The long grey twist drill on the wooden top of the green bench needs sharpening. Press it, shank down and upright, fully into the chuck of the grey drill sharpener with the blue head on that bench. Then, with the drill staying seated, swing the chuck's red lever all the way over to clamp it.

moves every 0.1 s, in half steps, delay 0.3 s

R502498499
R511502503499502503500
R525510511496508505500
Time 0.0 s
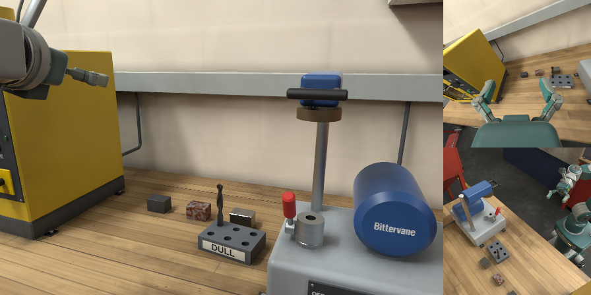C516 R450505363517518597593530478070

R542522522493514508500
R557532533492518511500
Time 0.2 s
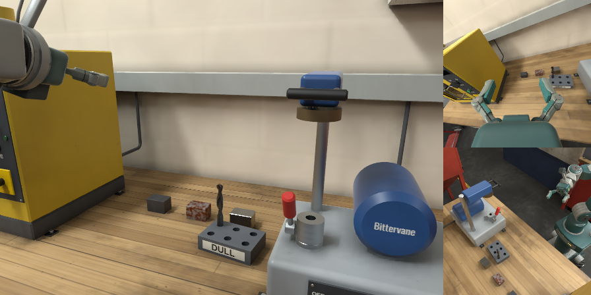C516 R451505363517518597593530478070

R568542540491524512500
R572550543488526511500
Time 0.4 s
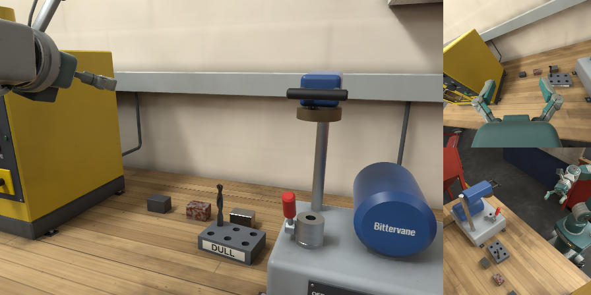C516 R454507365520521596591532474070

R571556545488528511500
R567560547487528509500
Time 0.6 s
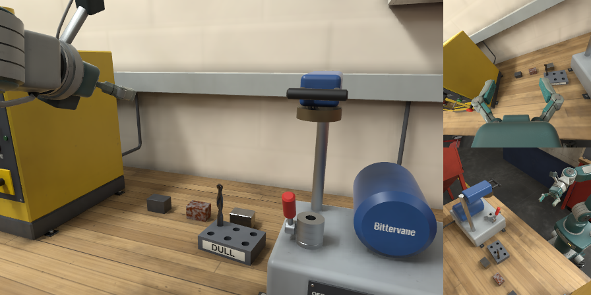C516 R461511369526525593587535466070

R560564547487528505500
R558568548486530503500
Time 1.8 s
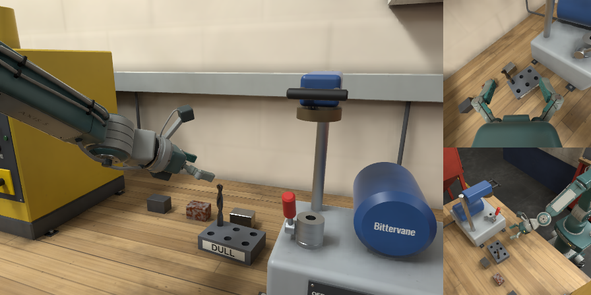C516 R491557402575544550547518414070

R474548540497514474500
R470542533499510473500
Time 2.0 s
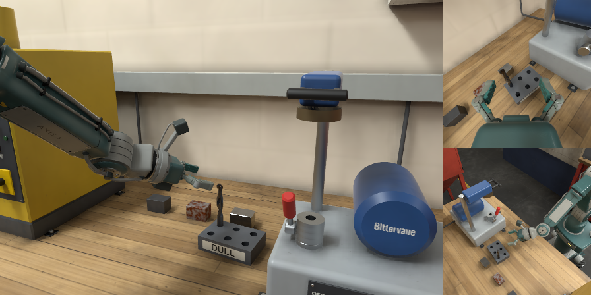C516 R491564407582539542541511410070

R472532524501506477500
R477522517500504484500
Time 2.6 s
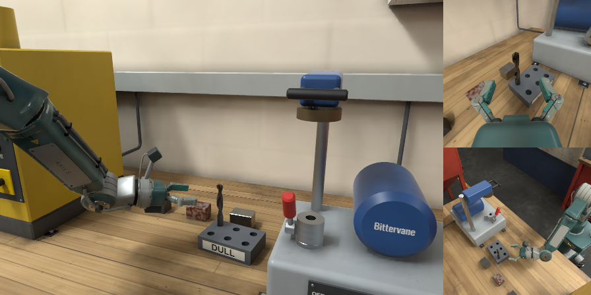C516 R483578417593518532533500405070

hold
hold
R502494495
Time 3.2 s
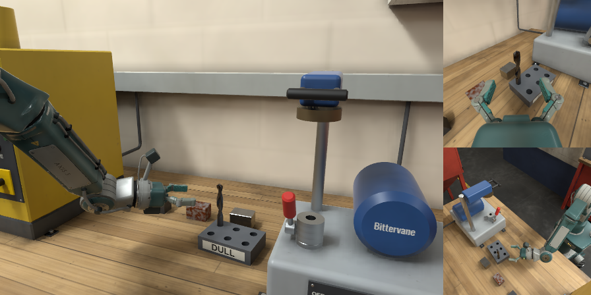C516 R482578417593518532533500406070

hold
R513500502
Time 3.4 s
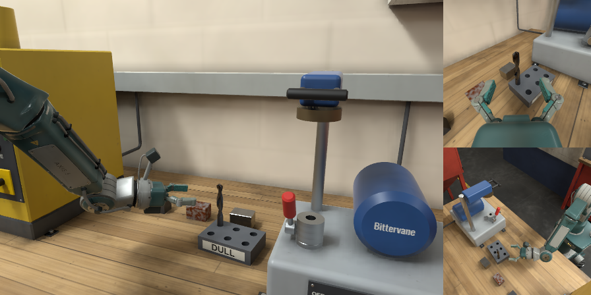C516 R483578417593518532533500406070

R526504506
R539508513
R544508514502500499474
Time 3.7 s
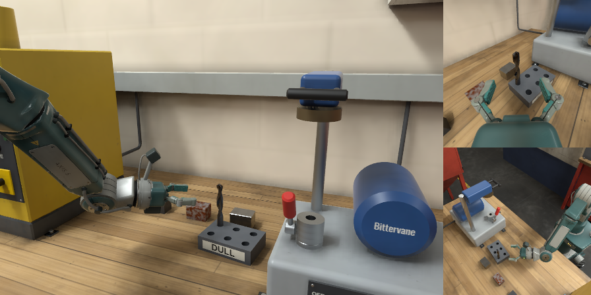C516 R483578417593518532533500406070

R547510515
R544508514
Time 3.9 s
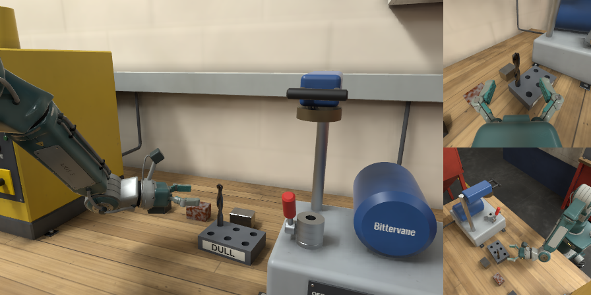C516 R485578418593518532533500405070

R536506512
R524504507
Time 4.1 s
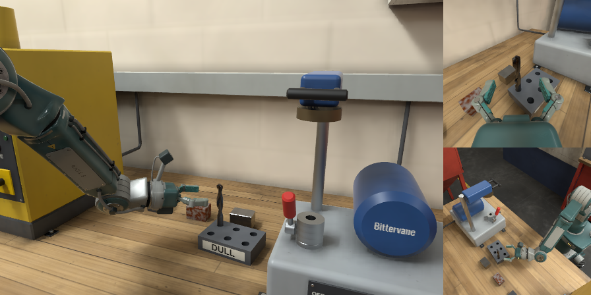C516 R490580420593517532532500405067

R513500502
hold
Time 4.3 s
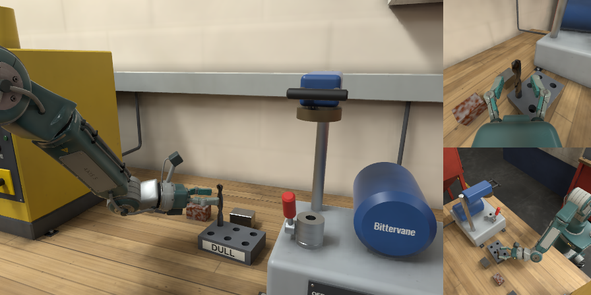C516 R495581422593517532532500405044

hold
hold
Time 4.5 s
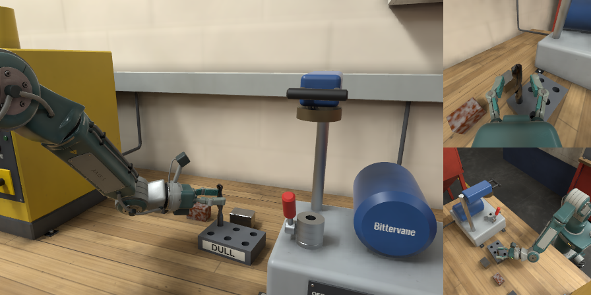C516 R498582423593517532532500405044

hold
hold
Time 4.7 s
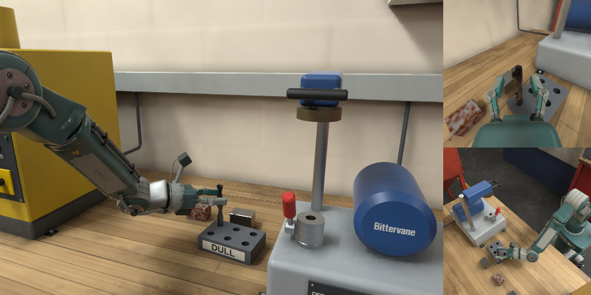C516 R499582423593517532533500405044

R499496498
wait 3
R499498498501500502460
R499498498501500502460
R501496497500500500460
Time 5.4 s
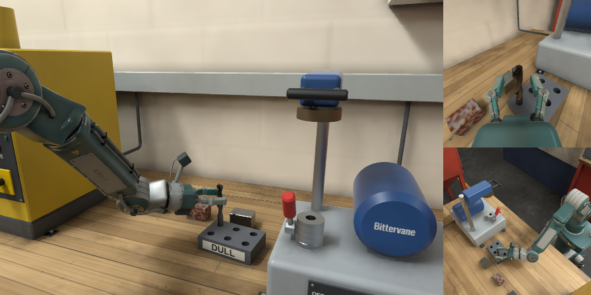C516 R499582423593517532533500405044

R501496497500500500465
hold
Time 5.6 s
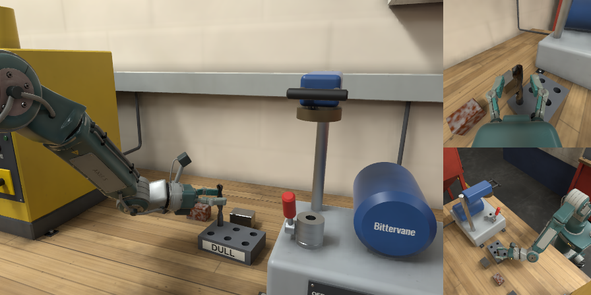C516 R498582423593517532533501405040

hold
R501488497
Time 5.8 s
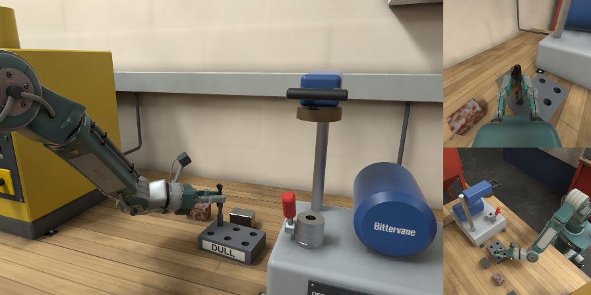C516 R499582423593517532533500405016

R501470497
R501450497
R501440497
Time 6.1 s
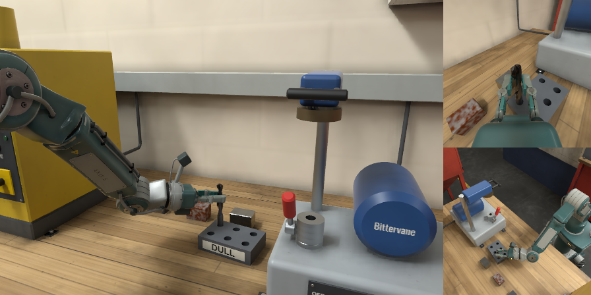C516 R498582423593517532533500405015

R503428494500502500500
R509416488500506500500
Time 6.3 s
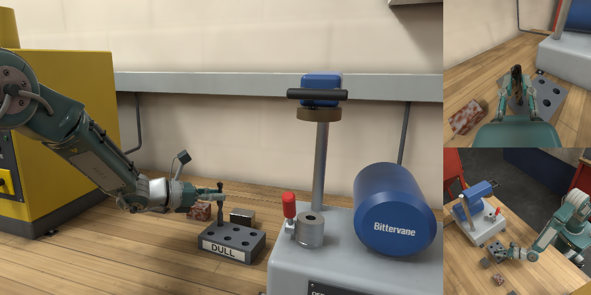C516 R499580423593518532533500405015

R519408476500510500500
R530410463502516499500
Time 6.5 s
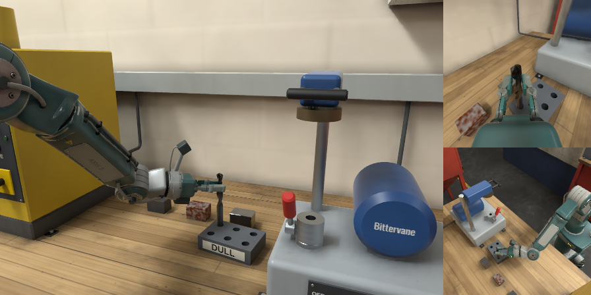C516 R499573423593518532533500405015

R541420450502524499500
R551438440500532500500
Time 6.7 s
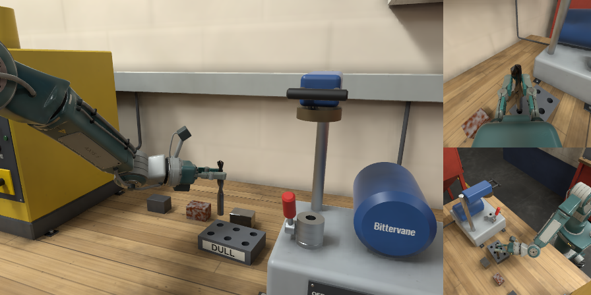C516 R499567423593518531532500405015

R556454432500536500500
R560464430500536500500
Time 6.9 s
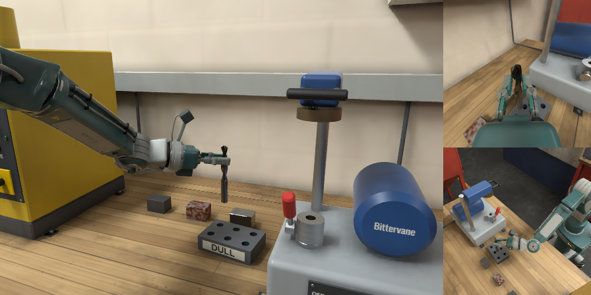C516 R502555419595517525525501403015

R560472430500536500500
R562476427500536500500
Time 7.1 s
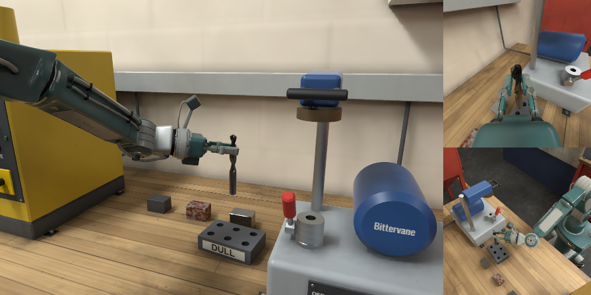C516 R508548413597518514514501401015

R564480421500534500500
R565486419500530500500
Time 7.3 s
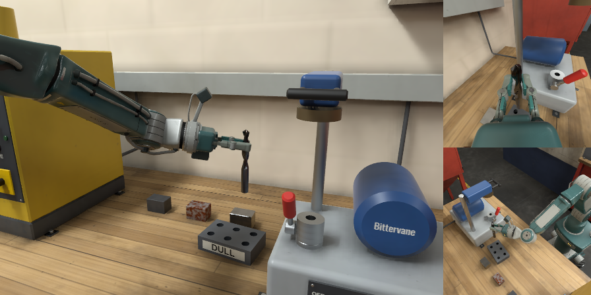C516 R514544405598518501501501400015

R562492422500524500500
R557494430499518498500
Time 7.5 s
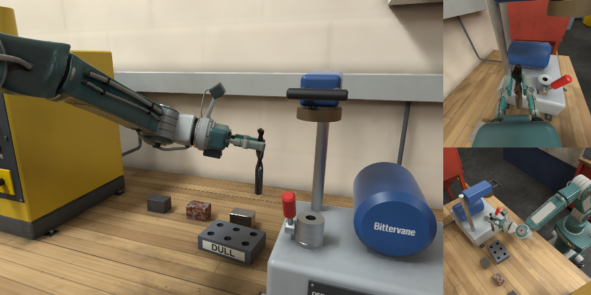C516 R519543399598518491490500400015

R546496443499514498500
R532496459500510500500
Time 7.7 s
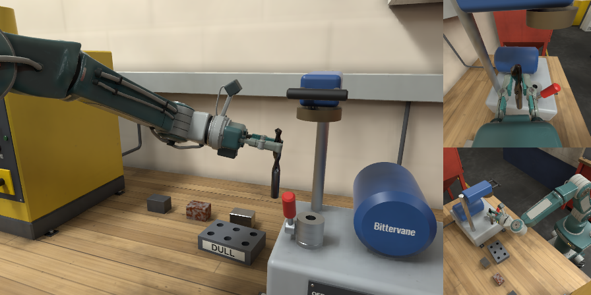C516 R528541389595518476476500403015

R519496476
R508496489
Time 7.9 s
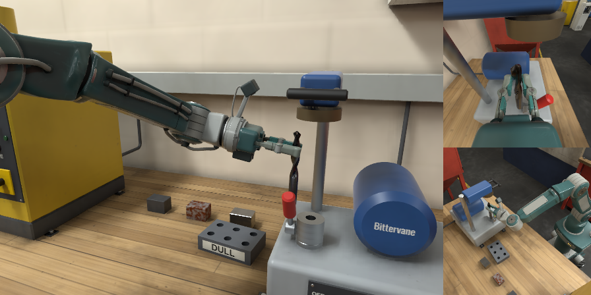C516 R535541381593518469469500405015

hold
hold
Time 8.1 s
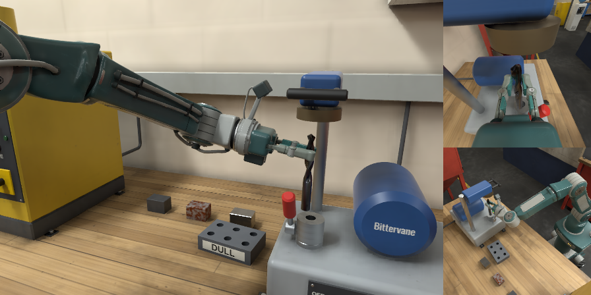C516 R539540376592518465465500406015

hold
hold
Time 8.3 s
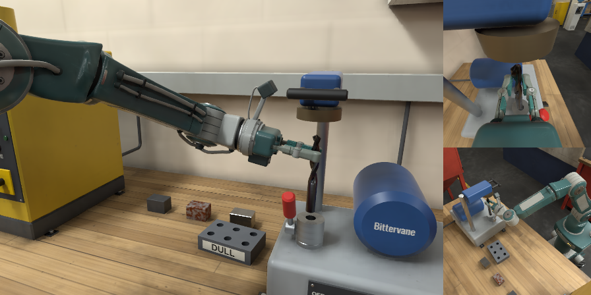C516 R540540375592518465465500407015

R497496499
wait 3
R499504494
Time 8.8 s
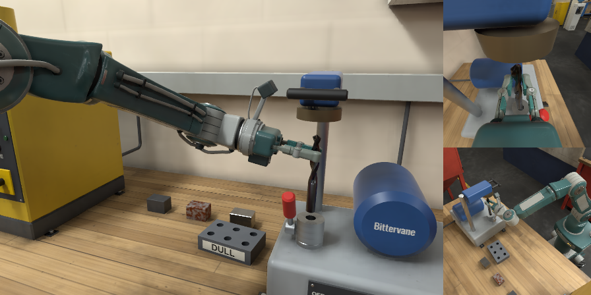C516 R540540375592518465465500406015

R501508490
R502508492
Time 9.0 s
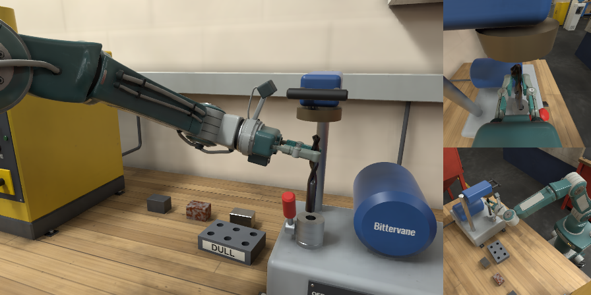C516 R539540375592518465465500406015

R500506496
R499506498
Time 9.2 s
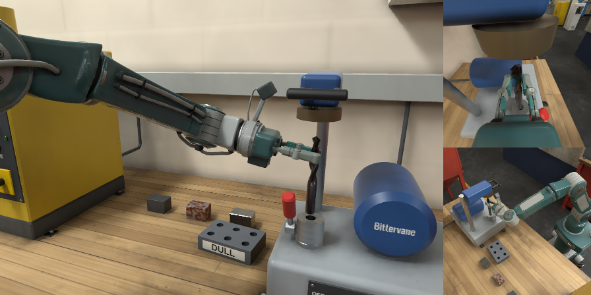C516 R539542375592518465465500406015

R499506498
R499504498
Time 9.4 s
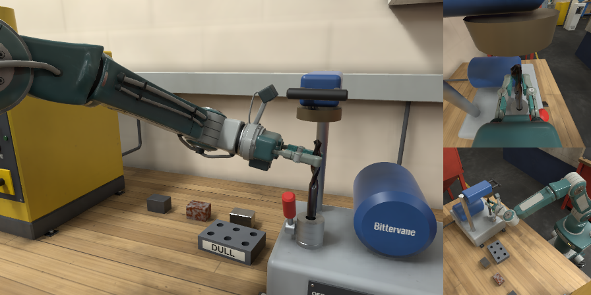C516 R540543374592518465465500406015

R498502497
R499500498
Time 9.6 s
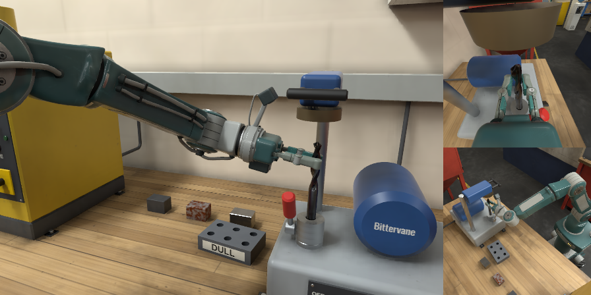C516 R540544374592518465465500406015

R499498498
hold
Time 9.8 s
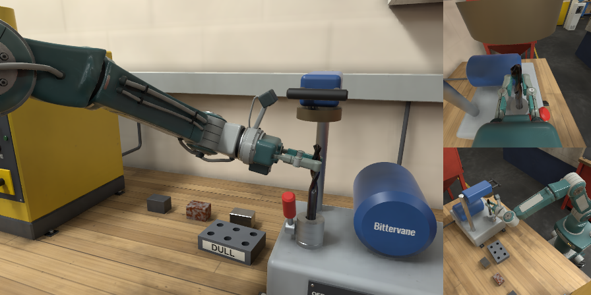C516 R540544374592518465465500406015

hold
R499506498
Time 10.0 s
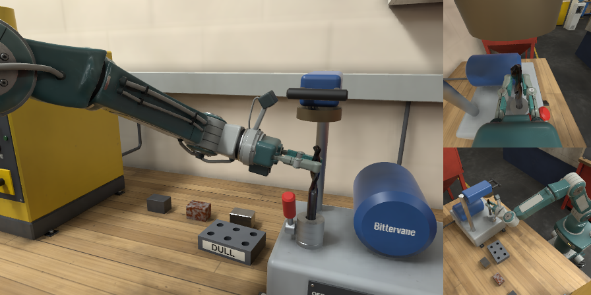C516 R540545374592518465465500406015

R499516498
R499520498
R499518498
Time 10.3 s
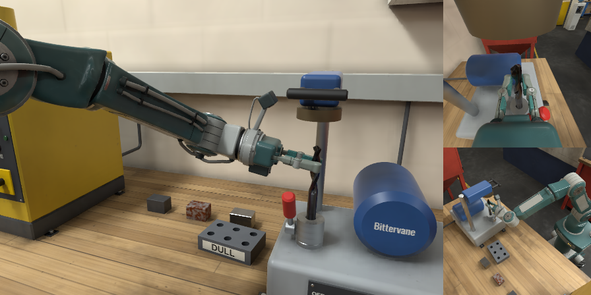C516 R540545374592518465465500406015

R499520498
R499520498
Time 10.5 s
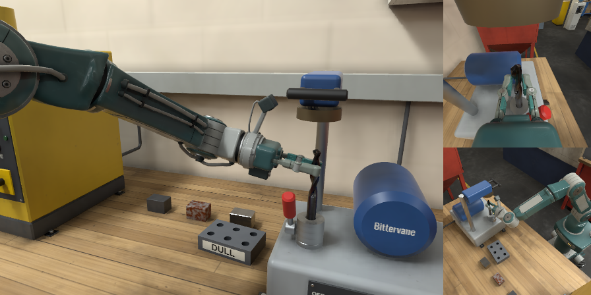C516 R540547374592518465465500406015

R498516497
R498510497
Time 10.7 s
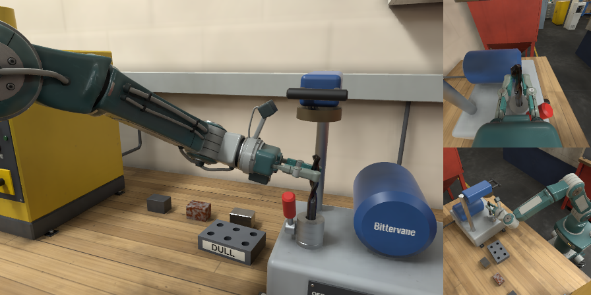C516 R540549374592518465465500406015

R499506498
R499506498
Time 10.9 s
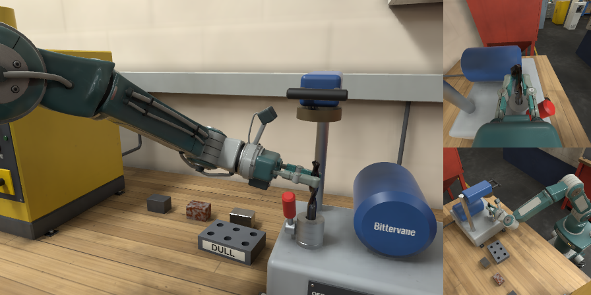C516 R540551374592518465465500406015

hold
hold
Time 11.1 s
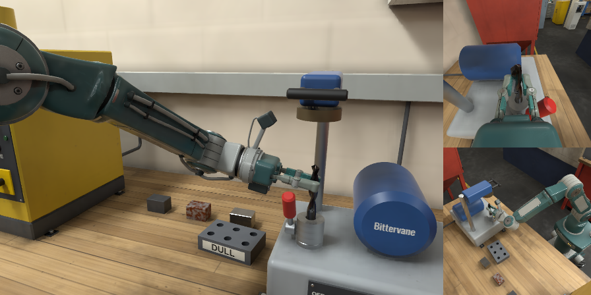C516 R540553374592518465465500406015

R499496498500500500500
hold
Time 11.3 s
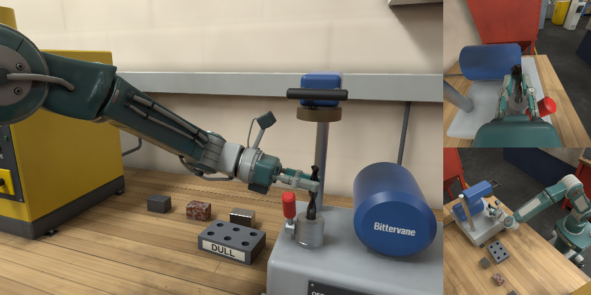C516 R540553374592517465465500406015

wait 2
R501498497500500500511
hold
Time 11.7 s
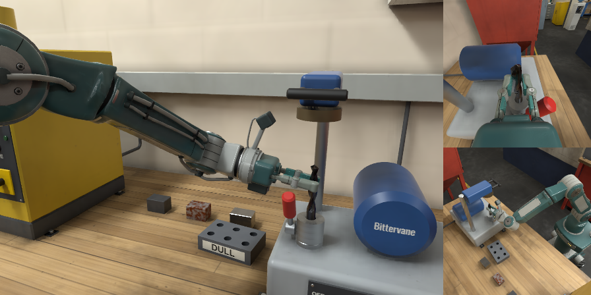C516 R539553374592517465465500406015

hold
hold
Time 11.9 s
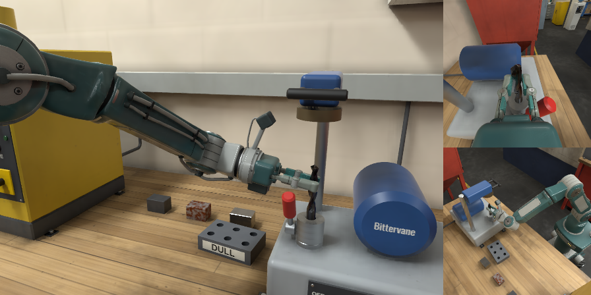C516 R539553374592517465465500406015

hold
R489500501
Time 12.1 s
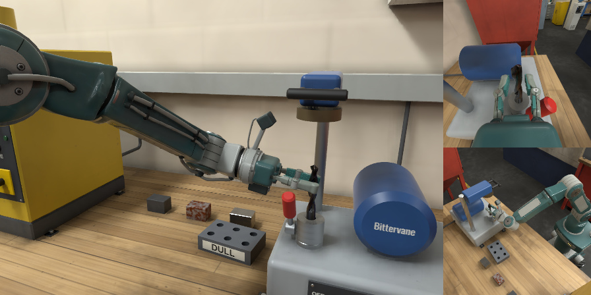C516 R540554374592517465465500407026

R476502506501500502500
R467502507
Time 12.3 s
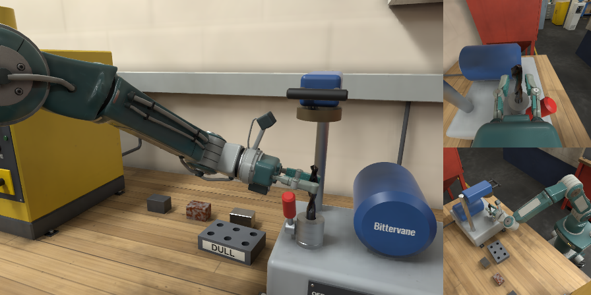C516 R540554374592517465465500407026

R464502501
R472508490
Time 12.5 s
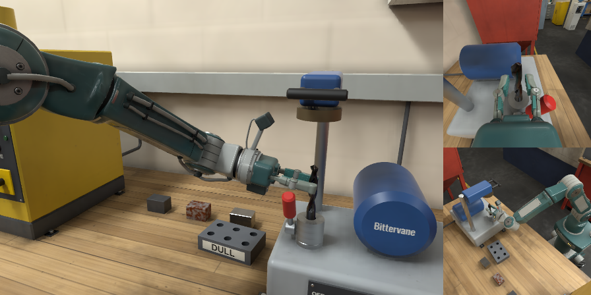C516 R538554375592517465465500406026

R484514479
R490518474500502500500
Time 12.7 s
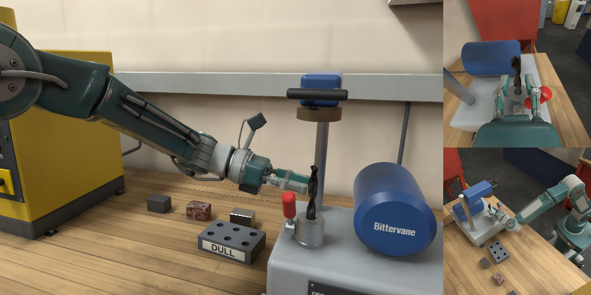C516 R534554376592518465465500406026

R491520471
R491520471
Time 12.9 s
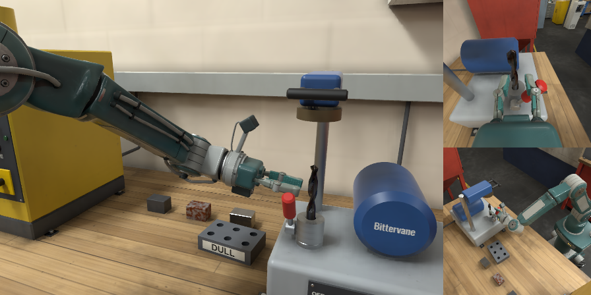C516 R532556374592518465465500406026

R492522473
R494524476
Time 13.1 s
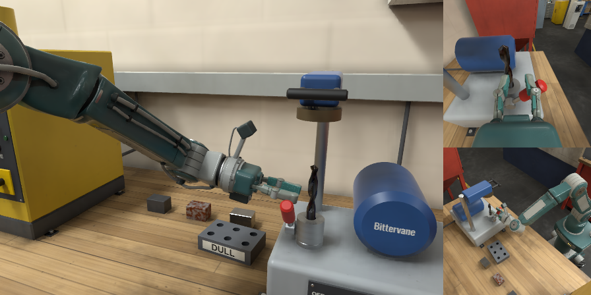C516 R531558372592518465464500407026

R493526479
R494526481
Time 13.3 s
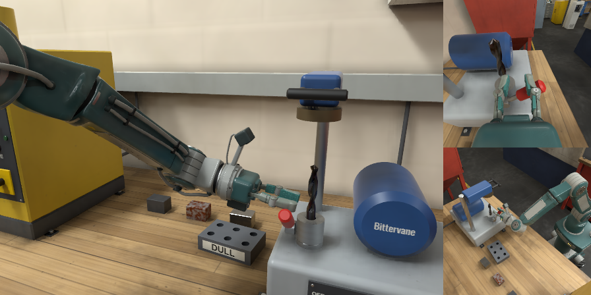C516 R530560369592518465464500407026

R496524484
R496520489
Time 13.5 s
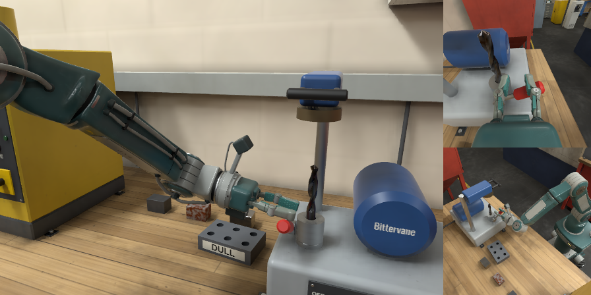C516 R529563367592518465464500407026

R498516492
R499510494
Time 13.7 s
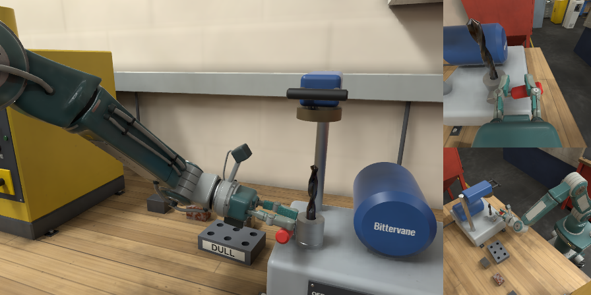C516 R528566365592518465464500407026

hold
hold
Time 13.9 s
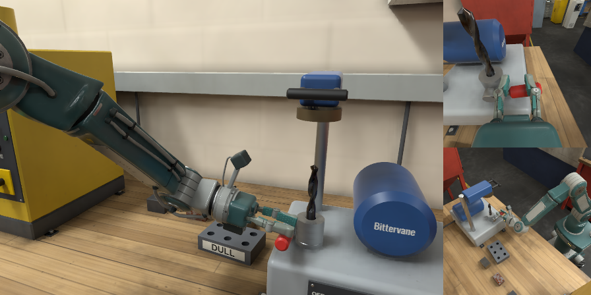C516 R528568364592518465464500407026

R496490497
R488474500502500503500
